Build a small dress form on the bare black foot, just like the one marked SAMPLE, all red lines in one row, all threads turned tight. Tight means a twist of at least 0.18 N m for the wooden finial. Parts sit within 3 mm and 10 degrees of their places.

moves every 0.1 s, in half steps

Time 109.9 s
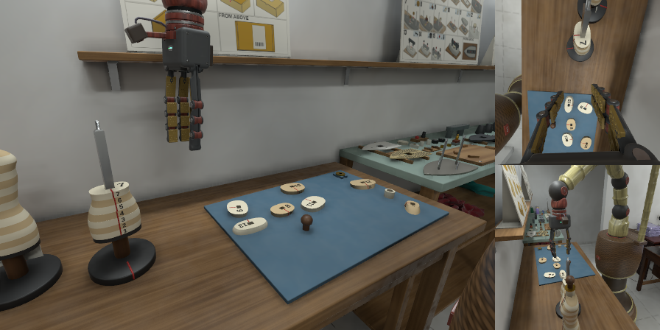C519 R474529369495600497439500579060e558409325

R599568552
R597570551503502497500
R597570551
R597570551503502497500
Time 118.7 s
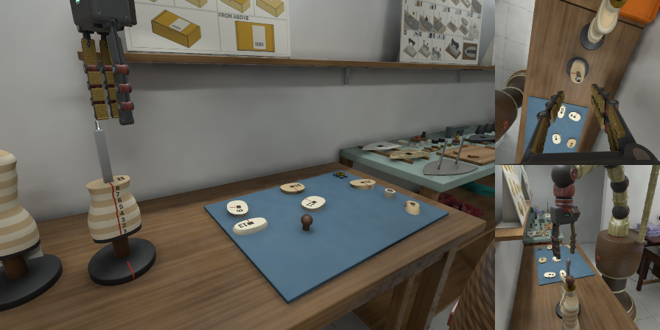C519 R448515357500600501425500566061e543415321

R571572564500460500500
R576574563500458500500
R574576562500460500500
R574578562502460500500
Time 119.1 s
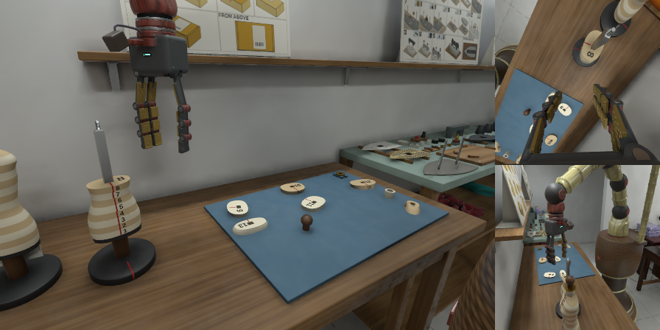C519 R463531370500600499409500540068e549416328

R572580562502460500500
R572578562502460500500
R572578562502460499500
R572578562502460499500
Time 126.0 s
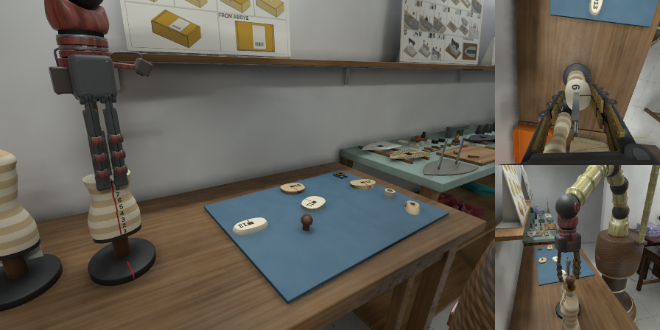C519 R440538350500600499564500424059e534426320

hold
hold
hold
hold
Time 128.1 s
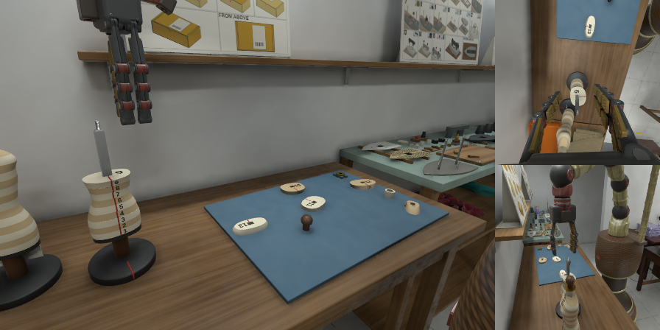C519 R453514359499600499562500421069e546414321

R598550574500508500500
R598552574502508499500
R596556574502508499500
R594556573500508498500
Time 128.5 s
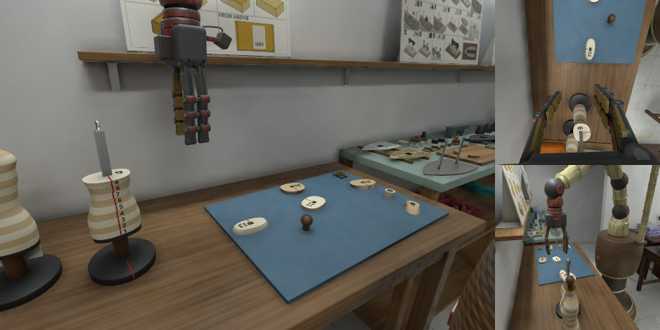C519 R473527375499600499557500418069e555410327

R594556573500508500500
R596556574502506500500
R596556574502506499500
R594556573502508499500
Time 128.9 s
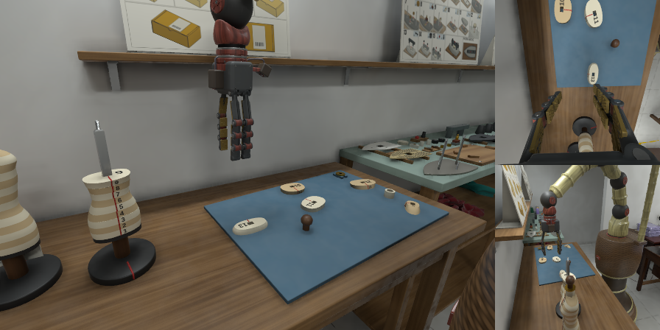C519 R494540391499600499553500415069e562411335

R594558573500508498500
R593558575500508498500
R596560574502508499500
R594558573502508499500
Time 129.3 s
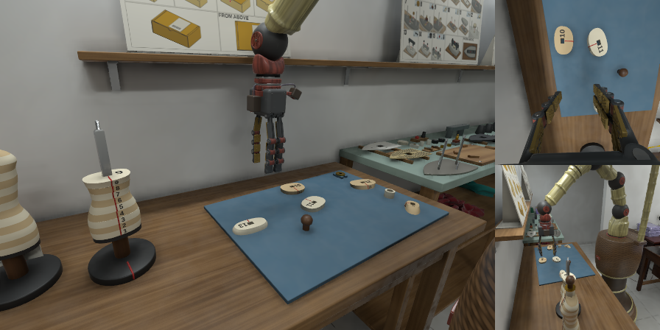C519 R514553407500600499548499412069e567415345

R591556575502506500500
R586554580502506500500
R575548575502506499500
R558540567502506499500
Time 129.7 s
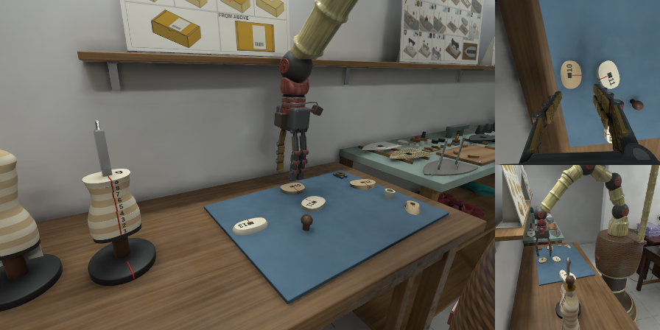C519 R531565423499600499544499410069e572422357

R538532548
R522522530502502499500
R509510512
hold
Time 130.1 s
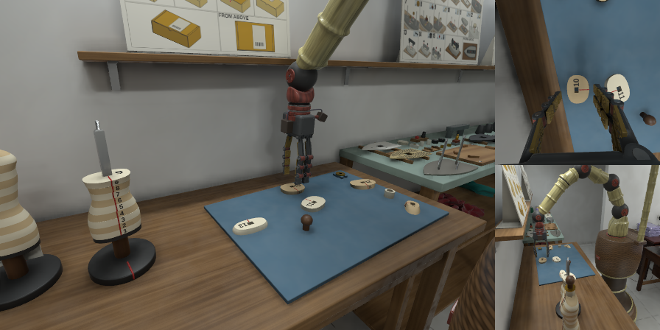C519 R535570429500600499542499409069e574426363

hold
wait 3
R500498500
hold
hold
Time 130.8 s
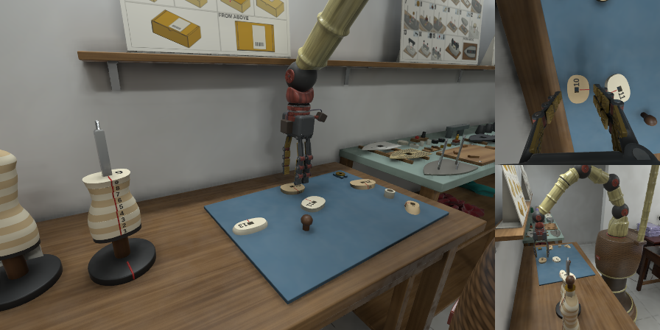C519 R535570429500600500542500409069e574427363

R500496498
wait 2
R502512499
R503526497500502500500
R503532497
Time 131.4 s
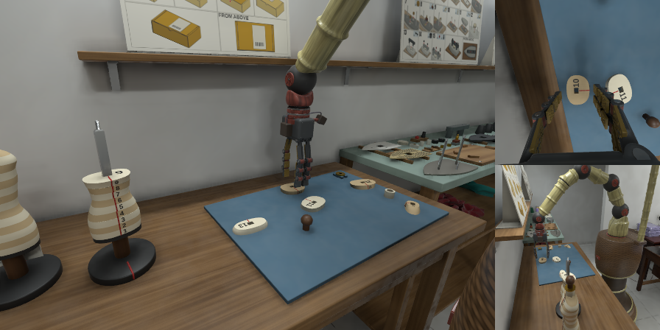C519 R535573428500600500542500409069e573428364

R502528499500500500481
R502520500
R502514500
R502506499
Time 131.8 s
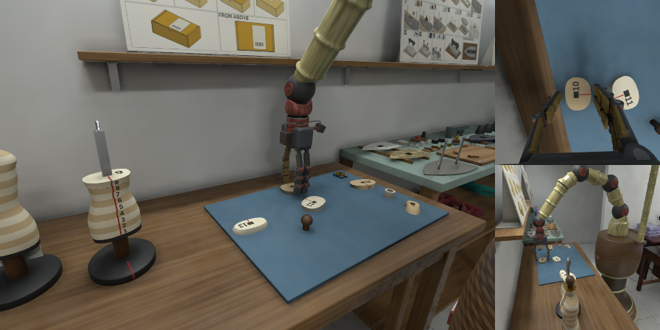C519 R535578428500600499542499409069e572432366

hold
hold
hold
hold
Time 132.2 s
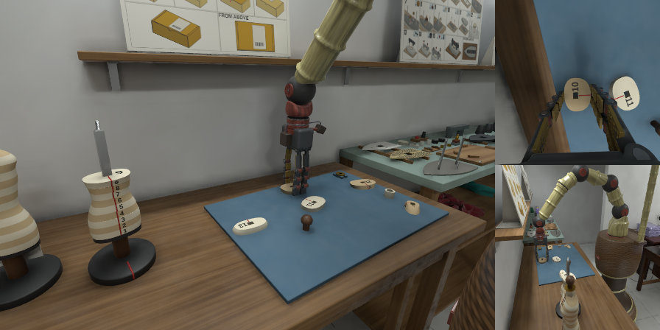C519 R535579428500600500542500409055e572432366

hold
hold
R499478498
R494456492
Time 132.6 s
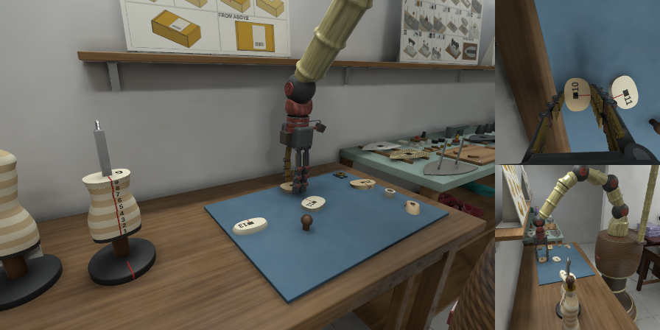C519 R535576428500600500542500409054e572431366

R477436474500498500500
R458430453500496500500
R440428439500494500500
R430430432498494500500
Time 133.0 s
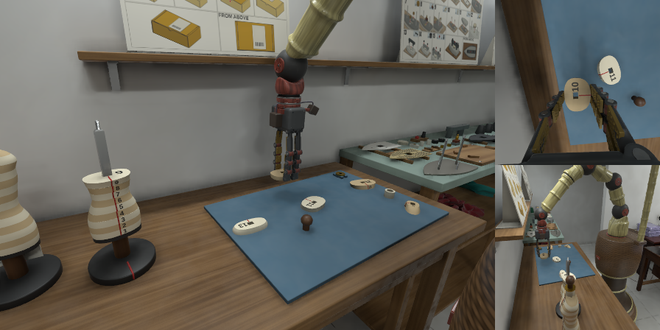C519 R526563420500600501544501410054e571422356

R426432431498494500500
R423432433498494501500
R423430433498492501500
R425432433498492501500
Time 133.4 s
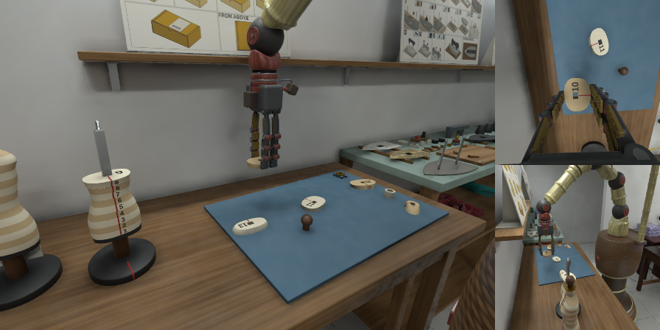C519 R507547404500600500549500413054e567415344

R425432433498494501500
R423432433498494500500
R423434433498492500500
R421434434498492501500
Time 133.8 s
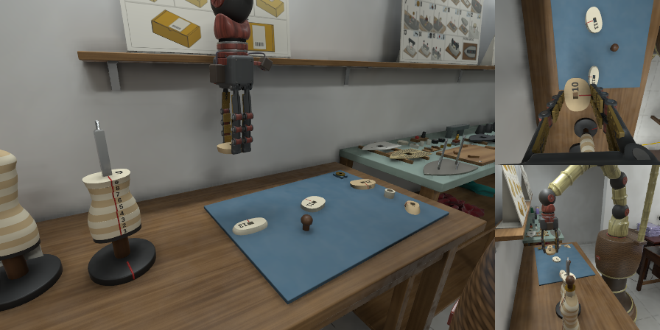C519 R490534390501600500554500416054e563410335

R423434433498494501500
R423432433500494502500
R425434433500494502500
R423434433498494501500
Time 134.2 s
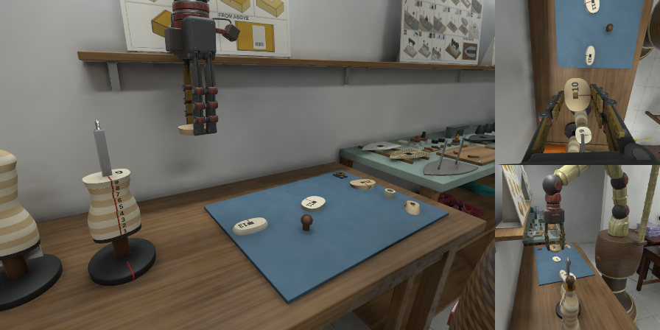C519 R473520375500600500557500418054e558409328

R423436433498492500500
R423436433500492500500
R421444432500494502500
R422454430498494501500
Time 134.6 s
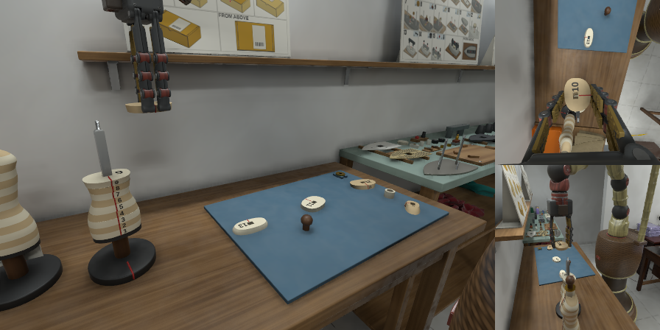C519 R455508361501600500561500421054e551410322

R427476436498494501500
R437496446500494502500
R457512463
R478514479500498502500
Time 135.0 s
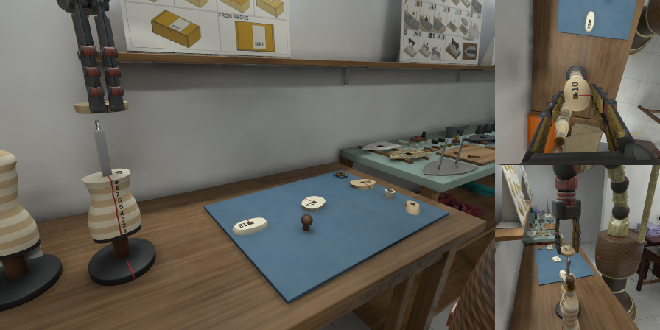C519 R443507351501600500564499423054e541416319

R494508490
hold
hold
hold
hold
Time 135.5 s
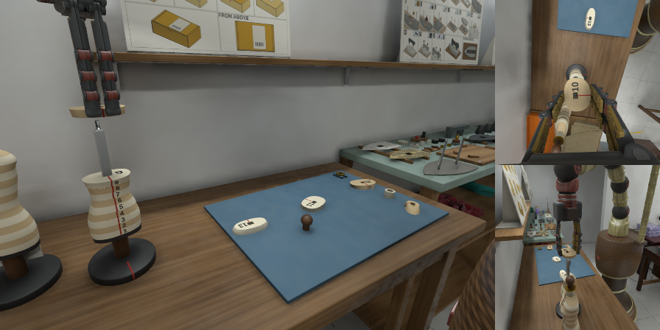C519 R442509350501600500564499423054e540417319

hold
hold
R506496499
hold
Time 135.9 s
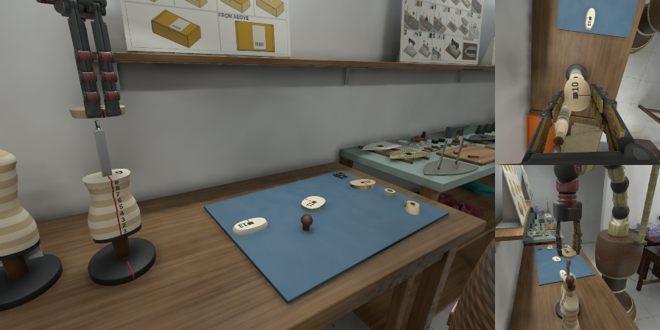C519 R442509350501600500564499423054e540417318

hold
hold
R499500498
R495506495
R497512495
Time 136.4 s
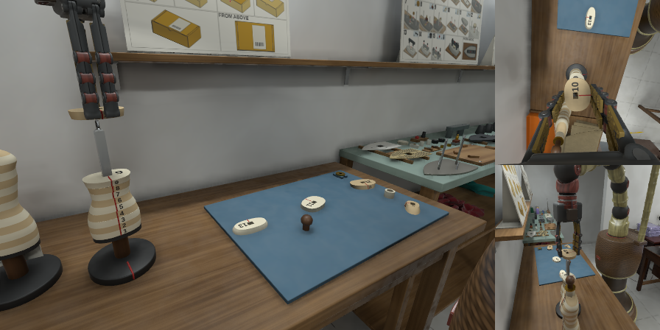C519 R441510350501600500564499423054e540417318

R500516498
R504516501
R504516501
R504516499
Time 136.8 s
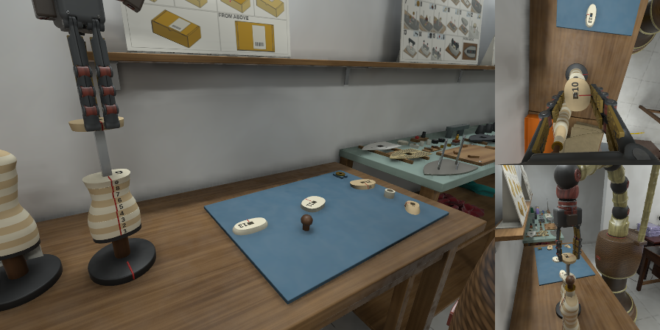C519 R441514350501600500564499423054e539419319

R502520499
R502534499
R504548499
R502556500
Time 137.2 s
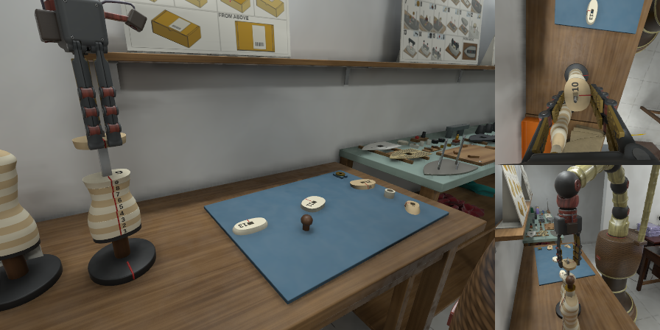C519 R441522350501600500564499423054e537421319

R502554500
R504546501
R504532501500500502513
R504516499
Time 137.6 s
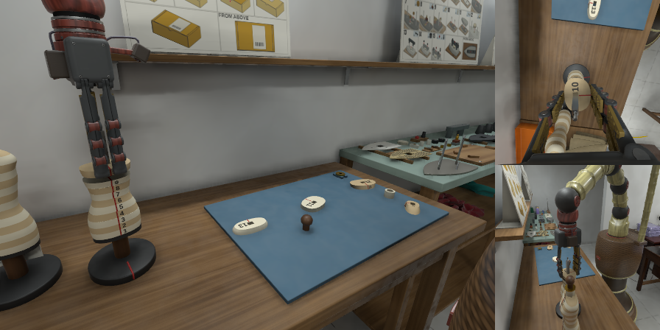C519 R441533350501600499564499424054e535424320

R502508499
hold
hold
hold
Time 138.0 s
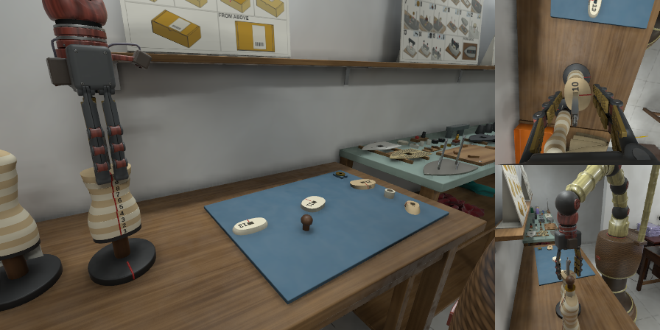C519 R441535350500600499564499424068e534425320

hold
hold
hold
R504476501
R504450501
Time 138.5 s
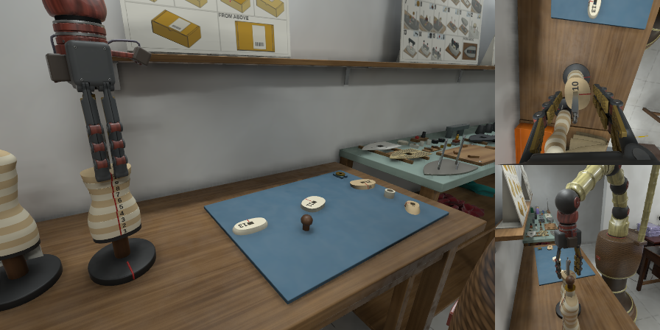C519 R441532350500600499564499424068e535424320

R502416500
R504400499
R506406499
R514428503
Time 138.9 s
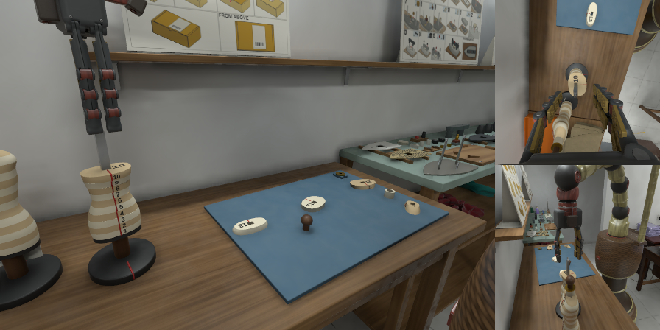C519 R441513350500600499564500424068e539418319

R535464518500498500500
R558496532
R584524544500498500500
R599538552502496500500
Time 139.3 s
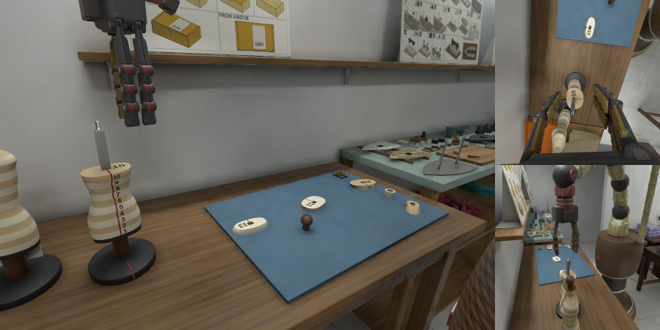C519 R455515357499600500566500425068e548412320

R604548555
R602550555502496500500
R602554555
R603554553
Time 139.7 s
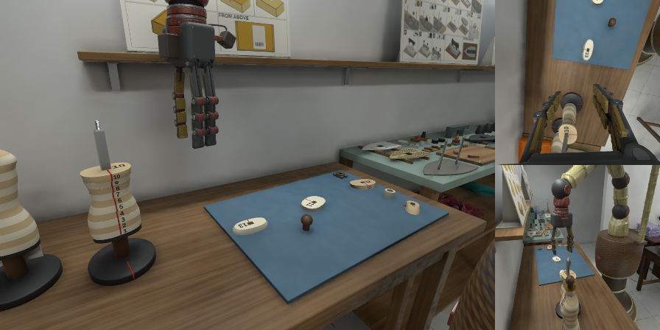C519 R477527369499600500568501426068e559407324

R603554553502496500500
R602554555
R602554555502496499500
R602556555
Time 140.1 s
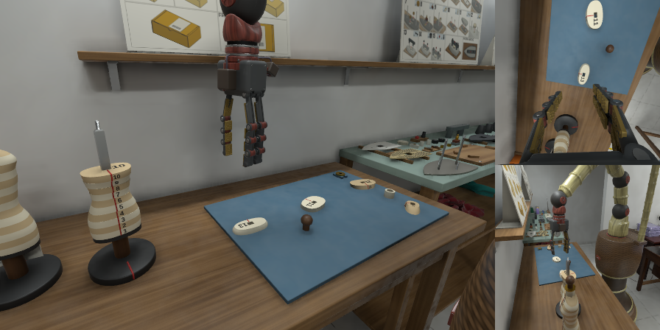C519 R499539381498600501570502428068e567406328

R602556555502496499500
R603556553
R600554554502496500500
R600556554
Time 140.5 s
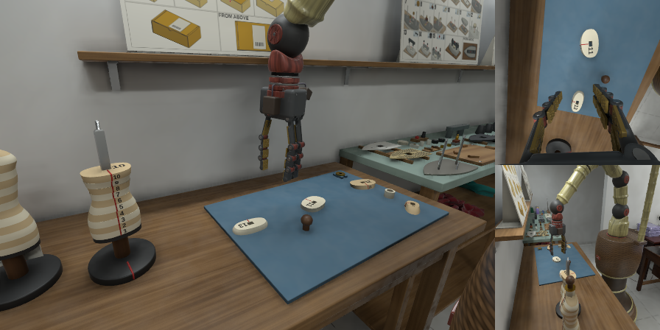C519 R520552392497600501572502430068e574408335

R600558554502498500500
R599558552502498499500
R586550545504496499500
R571544537
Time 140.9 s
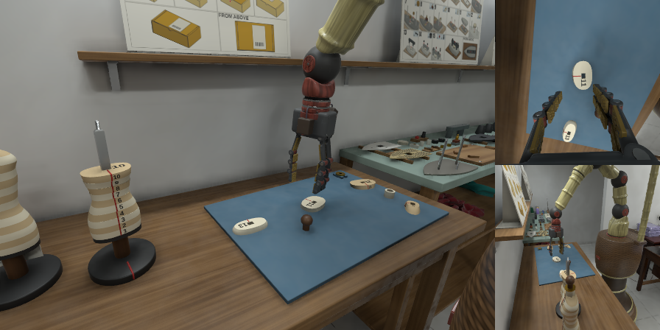C519 R540564402497600502573503432068e579413345

R549536526
R529526515
R511510507
hold
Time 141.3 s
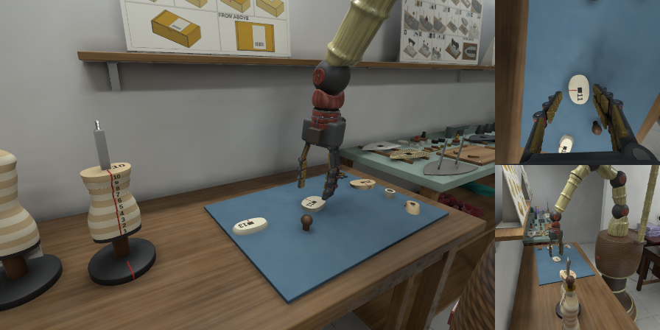C519 R545569405497600502573504432068e581416349

hold
hold
hold
hold
R502512499
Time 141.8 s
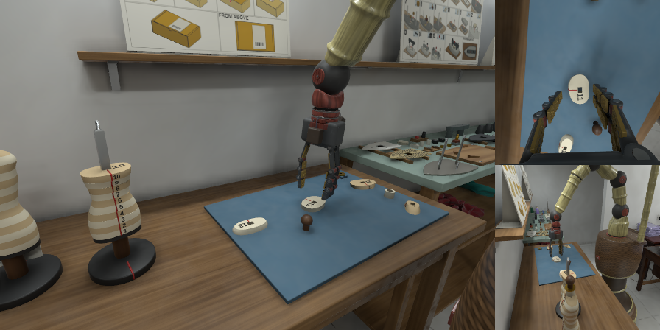C519 R545569405497600502573504432068e580416349

R503526497
R503532497
R502528499500500500484
R502522499
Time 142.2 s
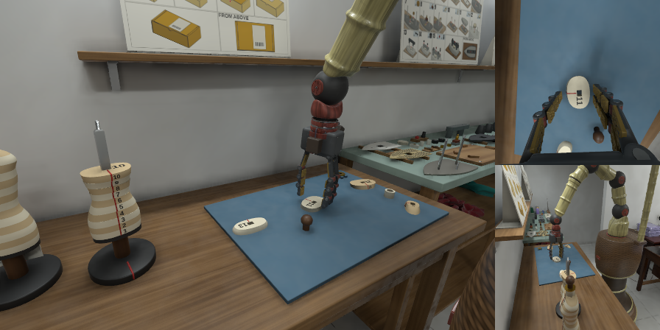C519 R545576405498600502573503432068e578419352

R502516499
R502506500
hold
hold
